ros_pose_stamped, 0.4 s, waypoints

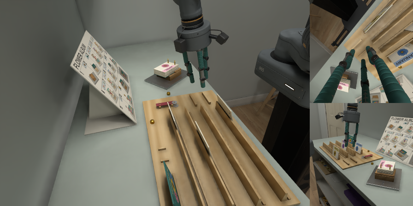R 369 -62 121, -18 -5 -98, 6 100 -6, 44. Camera 606 514 461, -9 -81 -58, -98 17 -9
pose: {position: {x: 0.3693, y: -0.0620, z: 0.1207}, orientation: {x: -0.031, y: -0.995, z: 0.029, w: 0.090}}
gripper: {position: 0.0440}

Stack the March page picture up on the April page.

pose: {position: {x: 0.3368, y: 0.0422, z: 0.1138}, orientation: {x: -0.265, y: -0.956, z: 0.032, w: 0.122}}
gripper: {position: 0.0313}
